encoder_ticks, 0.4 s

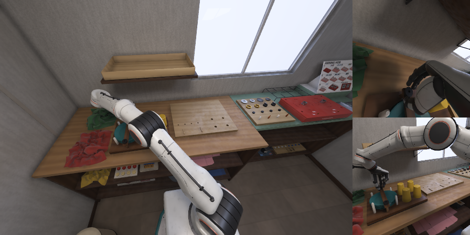R joints -42 55 50 -63 83 64, 723 420 958, 1 0 -100, 83 -56 1, 33, tips 20 39 176, 34 93 178, 9 94 178, -15 60 80, -32 59 73. Torso joints 521. Base. Head -8 45. Camera 23 147 1590, 70 -10 -70, -14 -99 0
1575,2668,2616,1336,2987,2775,33,20,39,176,34,93,178,9,94,178,-15,60,80,-32,59,73,521,0,0,2048,1956,2556

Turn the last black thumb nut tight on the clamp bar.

1578,2650,2645,1348,2950,2766,43,21,33,176,34,98,178,9,99,177,-15,58,90,-30,56,79,521,0,0,2048,1956,2556
